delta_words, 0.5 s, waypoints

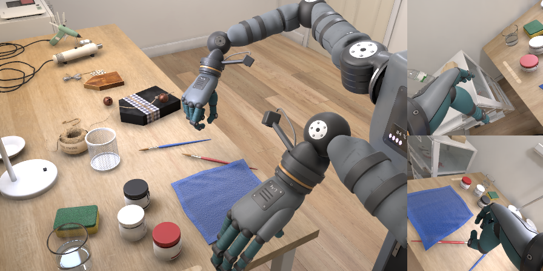R 4 577 841, 8 99 -9, -61 -2 -79, 8, tips 18 30 106, 18 63 107, 6 44 74, -10 40 66, -21 39 59. L 72 505 398, 0 100 0, 88 0 47, 96, tips 15 12 123, 21 -106 124, 4 -106 125, -13 -107 122, -28 -104 102. Camera 1457, 0 58 81, 100 0 0

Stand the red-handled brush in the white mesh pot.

R right 9 down 86 away 12 tipnear 4 ccw 18 tipright 4 close 1t500500500i500500500m500500500r500500500l500500501 L right 0 tipaway 0
